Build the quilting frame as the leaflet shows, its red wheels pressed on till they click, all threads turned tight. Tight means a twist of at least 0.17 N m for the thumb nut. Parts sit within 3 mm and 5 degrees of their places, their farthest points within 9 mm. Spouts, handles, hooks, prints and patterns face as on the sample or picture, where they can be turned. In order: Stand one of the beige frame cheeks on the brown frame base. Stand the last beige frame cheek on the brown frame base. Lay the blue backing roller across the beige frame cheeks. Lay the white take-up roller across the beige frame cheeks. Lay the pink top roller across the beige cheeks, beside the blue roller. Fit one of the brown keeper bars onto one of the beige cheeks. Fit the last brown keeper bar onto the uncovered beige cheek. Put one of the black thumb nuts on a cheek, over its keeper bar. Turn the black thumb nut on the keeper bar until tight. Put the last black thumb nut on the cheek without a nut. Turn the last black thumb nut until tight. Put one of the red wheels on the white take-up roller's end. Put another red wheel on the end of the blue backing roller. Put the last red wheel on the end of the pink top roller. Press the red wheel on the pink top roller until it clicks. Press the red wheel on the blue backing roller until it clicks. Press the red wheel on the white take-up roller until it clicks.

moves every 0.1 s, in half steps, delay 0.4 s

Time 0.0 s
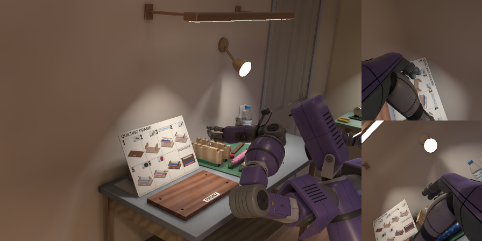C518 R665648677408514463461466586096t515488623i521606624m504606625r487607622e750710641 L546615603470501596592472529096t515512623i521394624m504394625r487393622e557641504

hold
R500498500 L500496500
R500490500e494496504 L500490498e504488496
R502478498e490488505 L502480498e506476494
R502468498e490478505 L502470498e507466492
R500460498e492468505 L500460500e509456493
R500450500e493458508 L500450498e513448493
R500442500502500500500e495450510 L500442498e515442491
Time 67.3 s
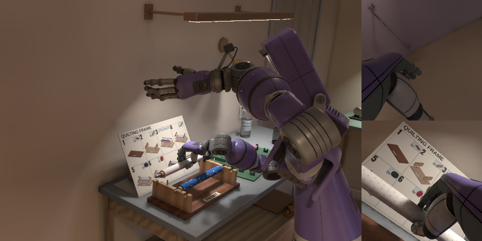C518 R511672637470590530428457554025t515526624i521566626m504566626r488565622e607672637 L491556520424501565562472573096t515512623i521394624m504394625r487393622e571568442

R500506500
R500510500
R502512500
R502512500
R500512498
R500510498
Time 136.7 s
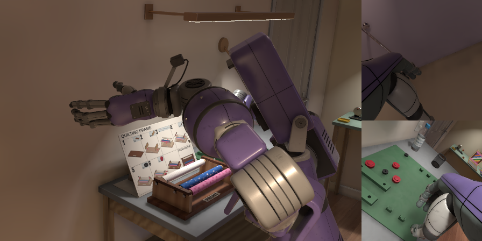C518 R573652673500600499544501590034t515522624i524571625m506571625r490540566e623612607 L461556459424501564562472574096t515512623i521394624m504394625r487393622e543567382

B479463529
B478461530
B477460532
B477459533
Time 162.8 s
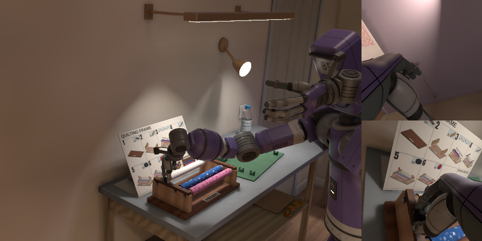C518 R495672599500600499478501598023t514527625i524565625m507565625r490543556e569638605 L557556480402500520519472594096t515512623i521394624m504394625r487393622e664567451

R500500500500496500500m500501500r500499502
R500500500500478500500t501499500i500501500r500499505
R500500500500452500500r500499505
R500500500500420500500r500499505
R502500500500396500500r500499505e533552597
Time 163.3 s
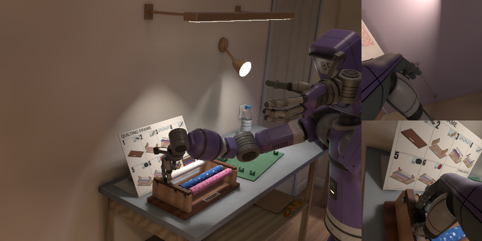C518 R495672600500600499478501597027t514525624i524567625m507567625r490543556e569638605 L557556480402501520519472594096t515512623i521394624m504394625r487393622e664567451

R502500500500386502500m500501500
R502500500498382502500r500500503
R500502500498380500500t500501500
R498500500498380500500r500500501
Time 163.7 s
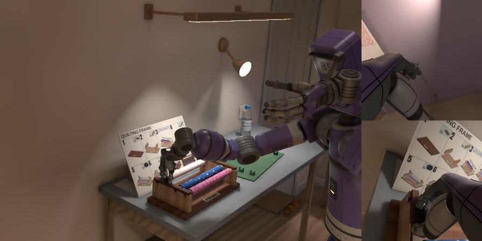C518 R495672600501600500440501580029t515524624i524568625m507568625r490541562e574648618 L557556480402501520519472594096t515512623i521394624m504394625r487393622e664567451

R498498500498380500500
R500498502498384500500
R498498502498384502500
R498498502496384502500t500503500i500499500m500498500
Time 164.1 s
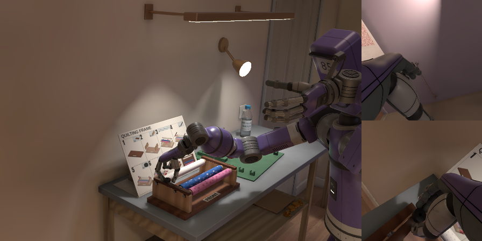C518 R495673599501600500400501509029t515525625i524568625m507569625r490541566e580651636 L557556480402501520519472594096t515512623i521394624m504394625r487393622e664567451

R498496498496402500500t500504500i500496500m500495500
R498498498498432500500t500504500
R498500498500484502500t500503499i499500500m500499500
R500500502500534500500t501508498i499499500m500498499r500500499
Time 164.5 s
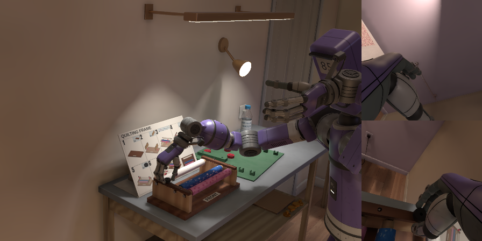C518 R495673600500600501425501433028t515525625i524568625m507569625r490540566e577644639 L557556480402500520519472594096t515512623i521394624m504394625r487393622e664567451

R502500502500578500500t501513497i499496499m499496498r500500497
R500500500500604500500t502513497i500495499m499495498
R500500498500616500500i500494498r500500497
R500500498500618500500t501512496i499493498m500494498r500500497
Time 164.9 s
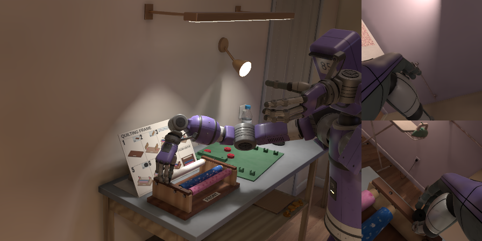C518 R495673599500600500451500413022t515528624i523566625m507565625r490540566e575641637 L557556480402501520519472594096t515512623i521394624m504394625r487393622e664567451

R498500498500618500500
R498498498500620500500t501511497m500495499r500500497
R498498500500622500500m500496499
R498498500500620498500i499495499r500501497
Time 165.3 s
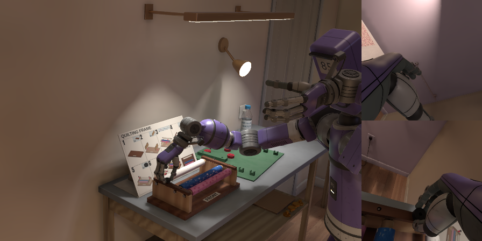C518 R495673600500600500406500466019t515531624i524565625m506564624r490541562e581649640 L557556480402500520519472594096t515512623i521394624m504394625r487393622e664567451

R498498500502620498500m500497499e459464401
R498498502502616498500t501509498i500497499m500498499
R500498502502596498500t500503500i500499500m500499500r500499501
R500498502502568498500t501500500i500501500m500501500
